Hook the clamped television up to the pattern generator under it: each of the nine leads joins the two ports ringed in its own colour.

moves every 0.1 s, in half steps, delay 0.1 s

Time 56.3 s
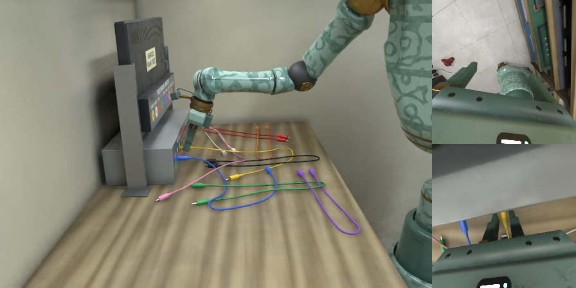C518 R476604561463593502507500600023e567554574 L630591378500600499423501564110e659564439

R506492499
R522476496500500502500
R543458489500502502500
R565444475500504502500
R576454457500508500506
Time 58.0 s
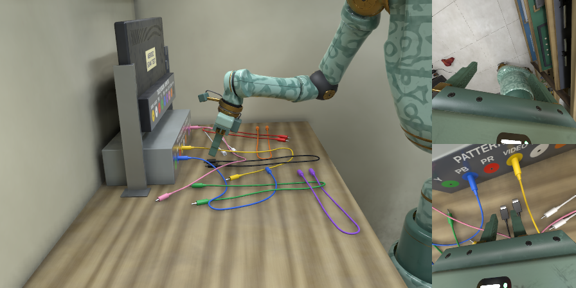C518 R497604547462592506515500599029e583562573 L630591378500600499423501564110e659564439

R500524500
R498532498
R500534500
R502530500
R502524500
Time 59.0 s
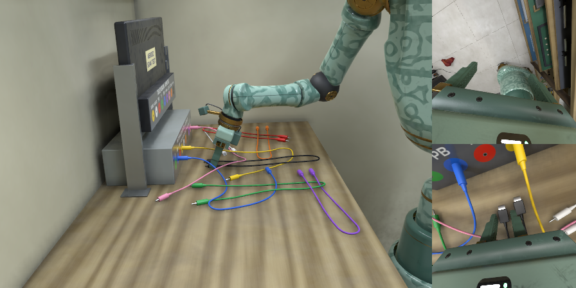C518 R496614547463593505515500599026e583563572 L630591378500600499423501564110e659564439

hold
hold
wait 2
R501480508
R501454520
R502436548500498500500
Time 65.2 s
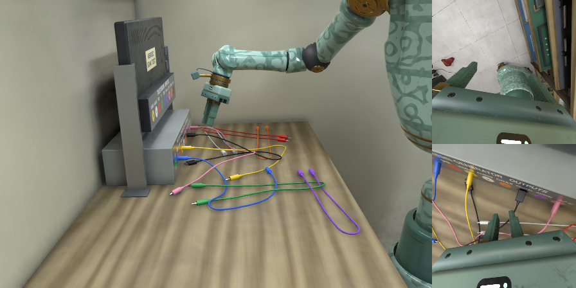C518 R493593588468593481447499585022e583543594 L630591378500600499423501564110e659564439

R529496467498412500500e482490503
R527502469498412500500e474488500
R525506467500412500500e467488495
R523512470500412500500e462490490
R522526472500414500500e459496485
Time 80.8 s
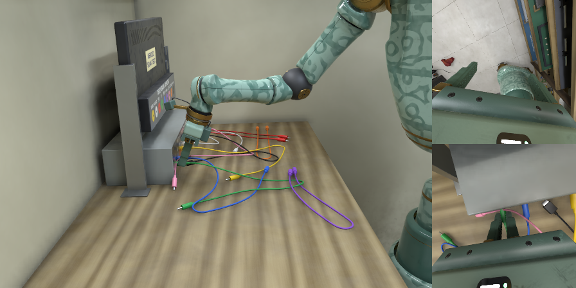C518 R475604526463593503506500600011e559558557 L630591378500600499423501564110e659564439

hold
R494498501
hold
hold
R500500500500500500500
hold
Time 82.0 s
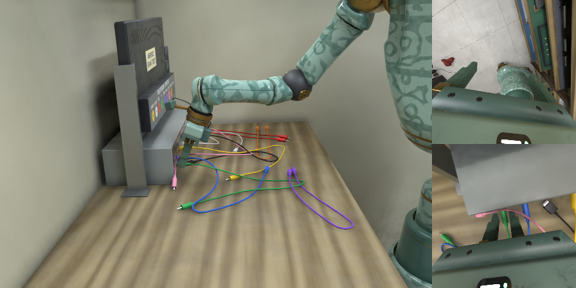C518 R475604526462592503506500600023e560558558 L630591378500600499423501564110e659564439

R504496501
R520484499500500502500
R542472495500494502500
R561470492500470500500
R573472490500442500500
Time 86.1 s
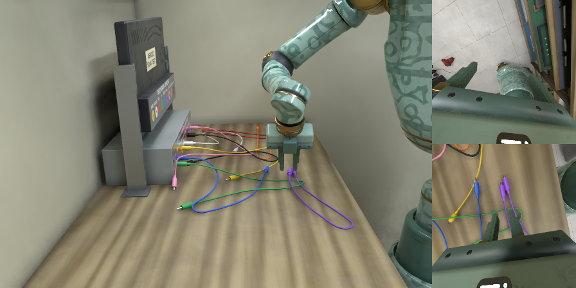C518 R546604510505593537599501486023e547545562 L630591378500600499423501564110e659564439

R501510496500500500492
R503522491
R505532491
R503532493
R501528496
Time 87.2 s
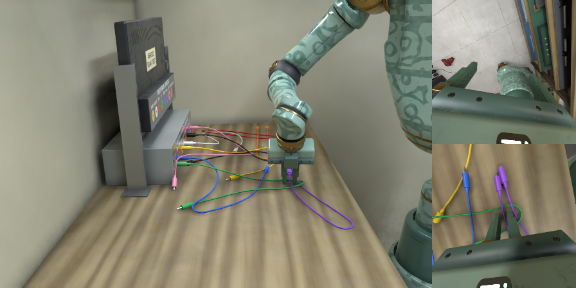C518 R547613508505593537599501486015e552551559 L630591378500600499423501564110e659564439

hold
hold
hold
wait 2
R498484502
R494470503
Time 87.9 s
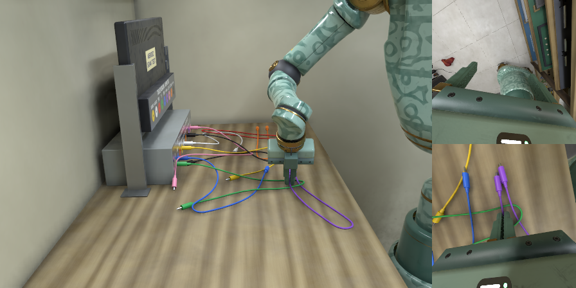C518 R547612508505593537599501486003e551550559 L630591378500600499423501564110e659564439

R486466502
R480470501
R476484502500500500500
R476502502
R482520501e515518495
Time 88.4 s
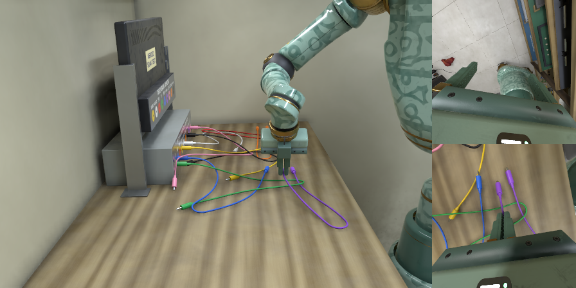C518 R542607509505593537599501486003e547546560 L630591378500600499423501564110e659564439

R490530500
R496524501
R498512500500500502519
R500504500
hold
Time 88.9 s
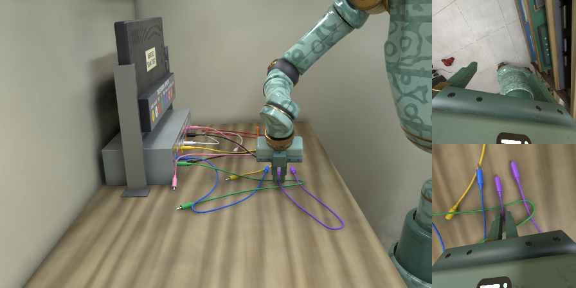C518 R540612508504593537599501486021e551550559 L630591378500600499423501564110e659564439

R500500502
R500498502
R501486504
R501472508
R505464528
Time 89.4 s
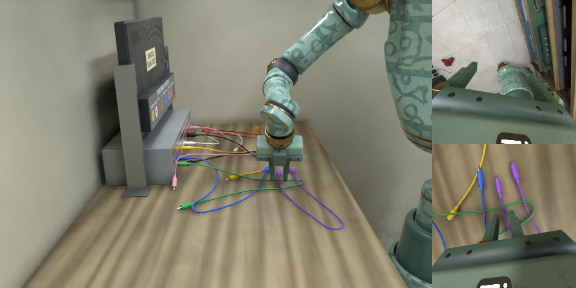C518 R540610509504593537599501486022e550549559 L630591378500600499423501564110e659564439

R510464547
R513474565
R514484571e507458566
R510494551
R506498525
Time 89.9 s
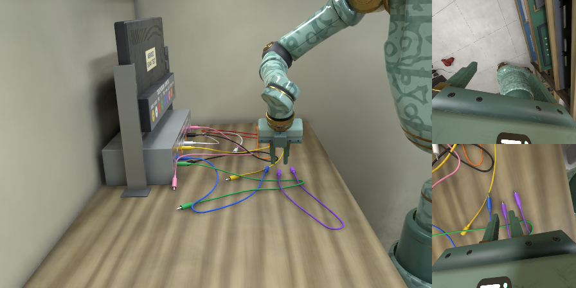C518 R542604523504593537599501486022e548539572 L630591378500600499424501564110e659564439

R501498508
R501500504
R500500502
hold
hold
hold
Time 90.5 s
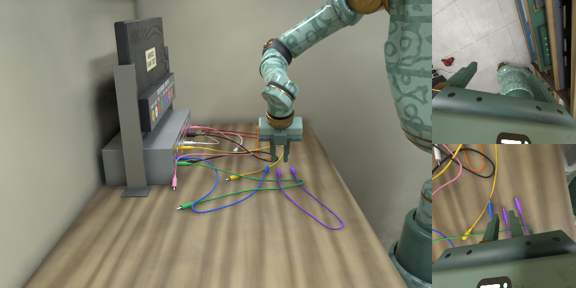C518 R543604525504593537599501486022e549537575 L630591378500600499423501564110e659564439

Re516518501
Re533536503
R502500500e543546501
R500500500500498500500e542546497
Re534536496
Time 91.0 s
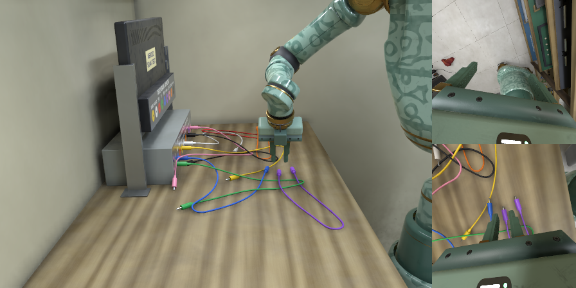C518 R543604525504593537599501486022e554543575 L630591378500600499423501564110e659564439

R500500500500500500500
hold
hold
hold
R500510500500502500500
R500522498500504500500e505510493
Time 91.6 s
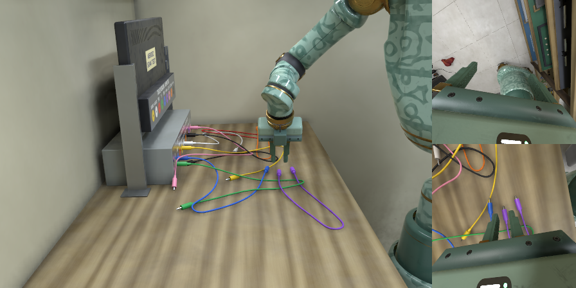C518 R543604525504593537599501486022e559548574 L630591378500600499423501564110e659564439

R500532498502506500500e505510491
R498534498
R498532498500502500500
R502528500
R500518500
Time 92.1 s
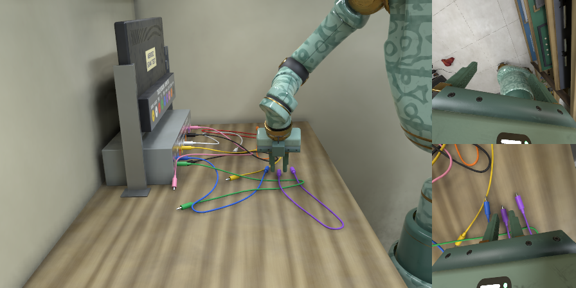C518 R542611524506593537598500483022e561551572 L630591378500600499423501564110e660564439

R500508500
hold
R500504500
R500504500500500500478
hold
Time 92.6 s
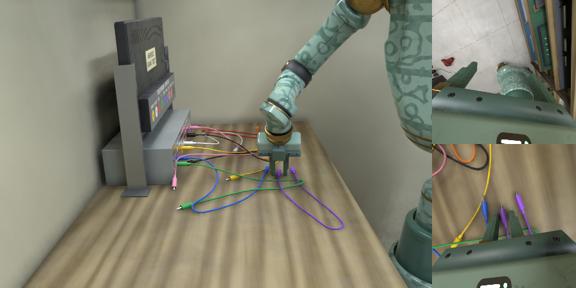C518 R543614524506593537598500483011e562553572 L630591378500600499424501564110e660564439

hold
hold
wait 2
R503488504498514500500
R505474507498532500500
R511466514500552500500
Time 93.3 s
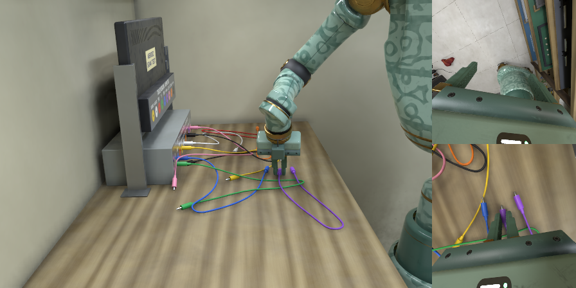C518 R543612525509593536597500476011e562552572 L630591378500600499423501564110e660564439

R517466519502570500500e483462531
R520468523502584498500e494462539
R520472525500590498500e506460548
R519478527500590500500e519462554
R519480527500588500500e535470553
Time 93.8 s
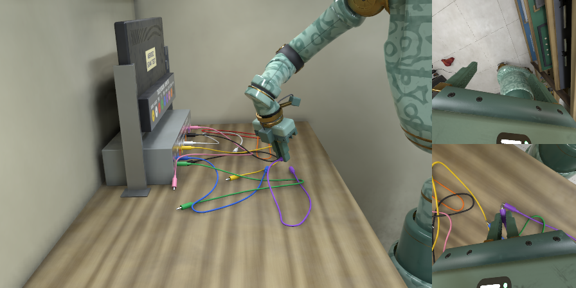C518 R548604531532593519552500415011e561540585 L630591378500600499424501564110e659564439

R515482528500588498500e549478553
R513484530500590498500e563484550
R511488533502590500500e577492546
R510488533502590500500e588498540
R508490533500588500500e595502533
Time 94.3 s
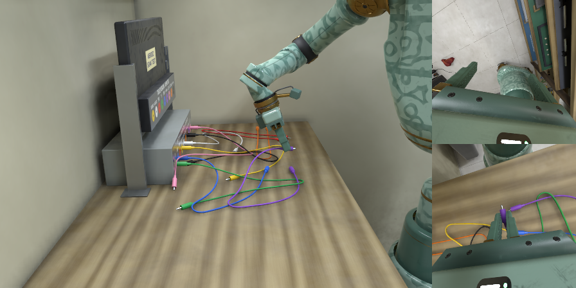C518 R550600538537592492481500402011e574537595 L630591378500600499423501564110e659564439

R506490534500588500500e598502526
R502492536500590498500e598502518
R500492536500590498500e595502509
R496494537500588500500e595504500
R496494537500588500500e594506492
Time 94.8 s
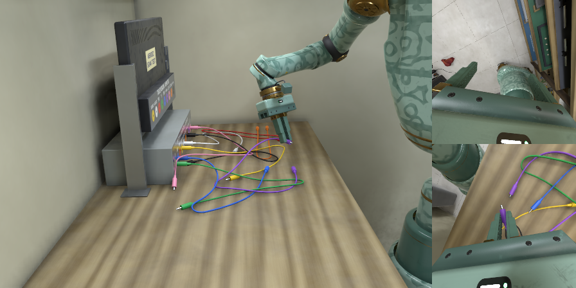C518 R551598548521592467415500447011e599537602 L630591378500600499423501564110e659564439

R492496540500590500500e589506487
R489496542500590500500e582508480
R485498543500588500500e573510476
R481498544500590500500e564512471
R477498546500590500500e552516469
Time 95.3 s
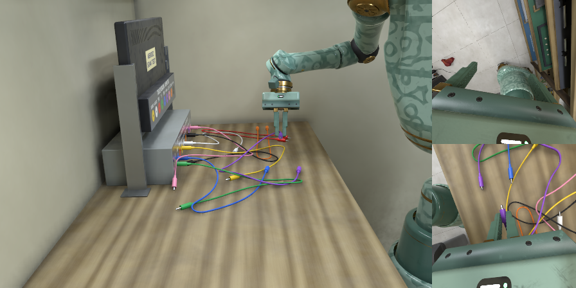C518 R547597560487592463406500534011e624539597 L630591378500600499423501564110e659564439

R474500549500590500500e541522467
R468502552500590500500e527526467
R462502553500588500500e511530470
R453502559502588500500e491536473
R445506562502588500500e474540476
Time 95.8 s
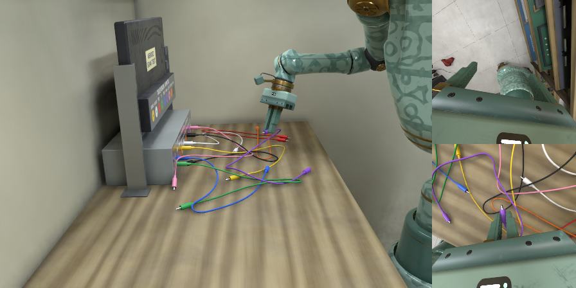C518 R538597574464592483460501592011e630546589 L630591378500600499423501564110e659564439

R432506568502580500500e449540484
R421508574502566500500
R407512576502542500500
R397514576
R388514573
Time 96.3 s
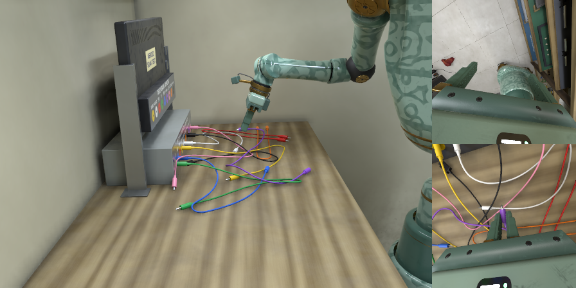C518 R519600590461592502507501600011e616553588 L630591378500600499423501564110e659564439

R388514567e386494507
R394514556
R404512542502500502500
R424510529
R444506517
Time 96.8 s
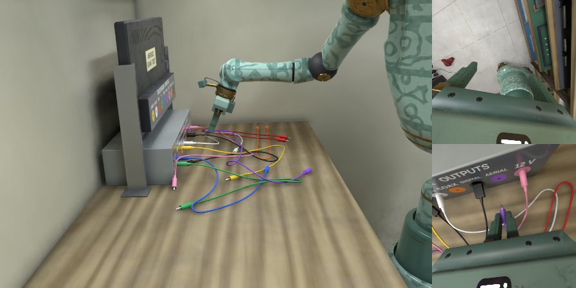C518 R491604605461592502508501600011e583549589 L630591378500600499423501564110e659564439

R471504507
R488500502
hold
R498498500
hold
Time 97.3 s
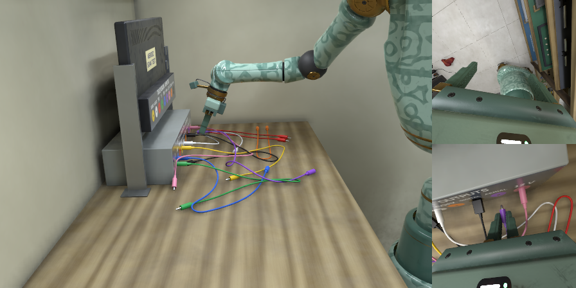C518 R487605606461592503508500600011e579548588 L630591378500600499423501564110e659564439

hold
hold
hold
hold
hold
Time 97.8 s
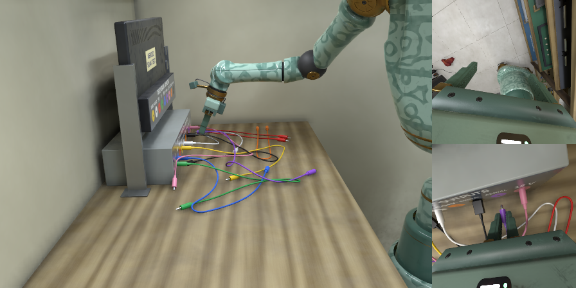C518 R487605606461592503508500600011e578548588 L630591378500600499423501564110e659564439

hold
hold
hold
hold
hold
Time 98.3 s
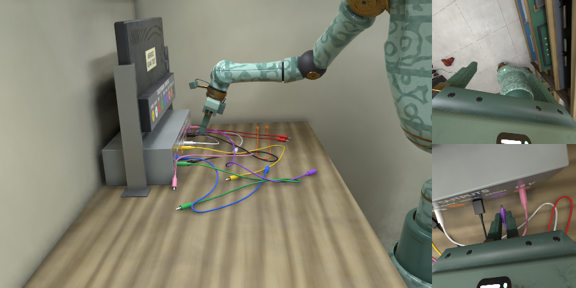C518 R487605606461592503508500600011e578548588 L630591378500600499423501564110e659564439

hold
hold
hold
hold
R500498500
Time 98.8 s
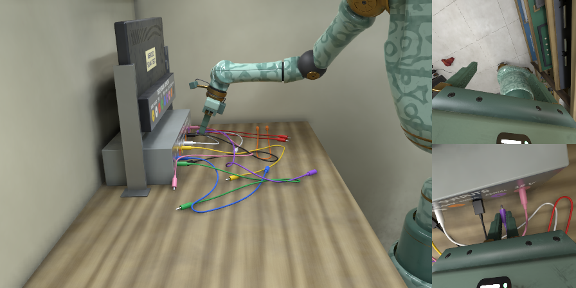C518 R487605606461592503508500600011e578548588 L630591378500600499423501564110e659564439

R496496499
R492494499
R490494500
R490496502
R490498502
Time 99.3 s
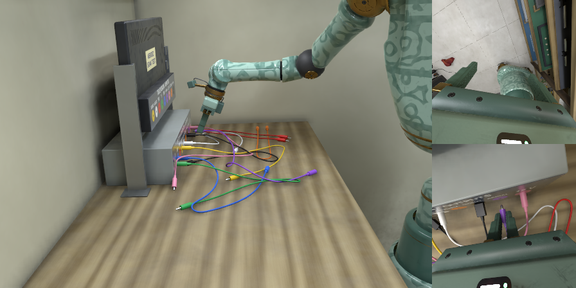C518 R485604606461592503508500600011e577548588 L630591378500600499423501564110e659564439

R490500502
R488500502
R488498502
R488498500
R490498500
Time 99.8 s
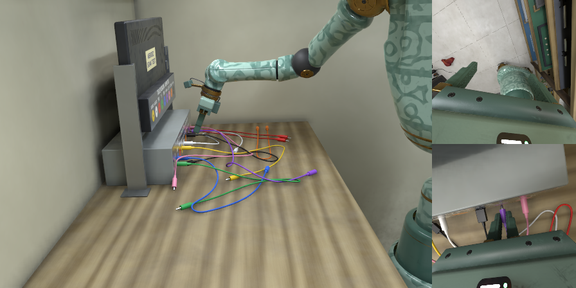C518 R482604607461592503508500600011e573546587 L630591378500600499423501564110e659564439

R490498502
R486498502
R484500503
R482500501
R478500502
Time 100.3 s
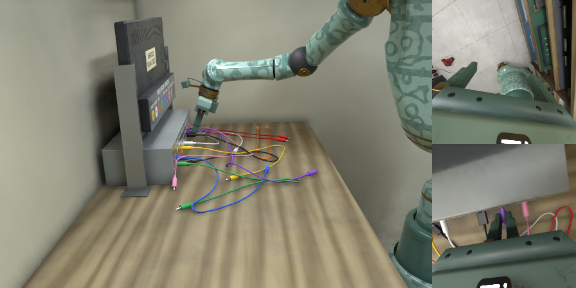C518 R481604607462592502507500600011e571545587 L630591378500600499424501564110e659564439

R478500504
R486498502
R490498502
R494498501
R496498501
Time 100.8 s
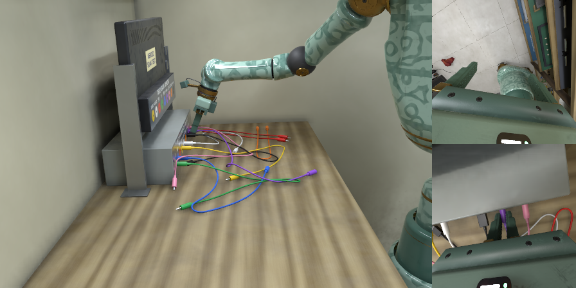C518 R480604607462592502507500600011e569545586 L630591378500600499424501564110e659564439

hold
hold
R500500500500500500500
hold
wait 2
R500500500500500500512
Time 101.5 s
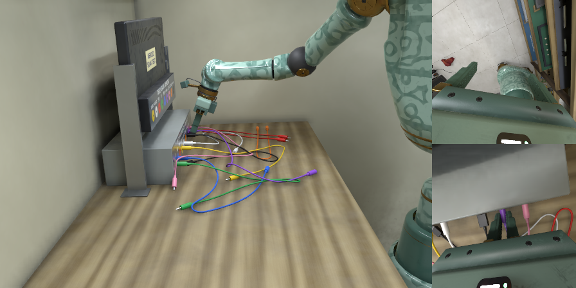C518 R480604607461592503507500600011e570545587 L630591378500600499423501564110e659564439

hold
hold
hold
R504496501
R519482503500502502500
R537468506500508502500
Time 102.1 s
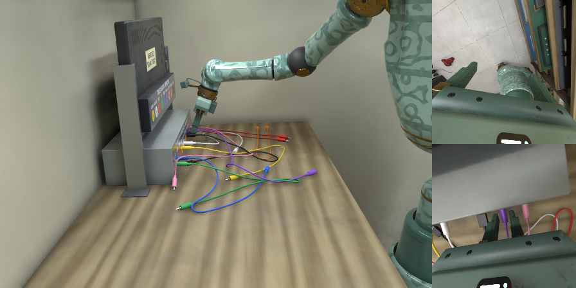C518 R480604607461592503508500600023e572546588 L630591378500600499423501564110e659564439

R563460516500524502500
R582460527500542500500
R592468540498558498500
R591476546498568498500
R589484550500572500500
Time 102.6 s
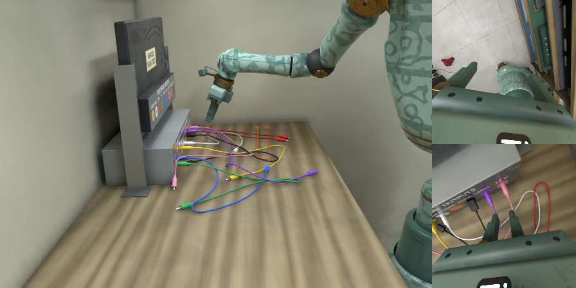C518 R496595612463592513534500594023e588548592 L630591378500600499423501564110e659564439

R588488554500574500500e547520488
R586494555500576498500
R584500555498576498500
R582508555498576500500
R580516556500576500500
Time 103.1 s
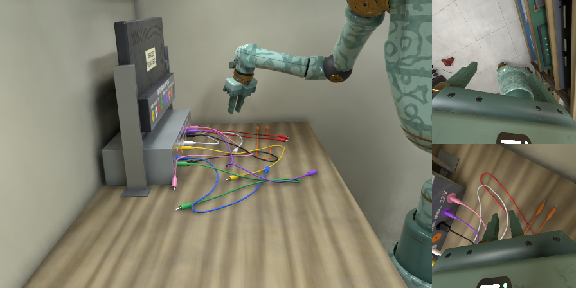C518 R519592626479592532585501553023e599552590 L630591378500600499423501564110e659564439

R575528550500574498500
R566540544500566498500
R546550531500546498500
R525546518500522500500
R509528507500508500500
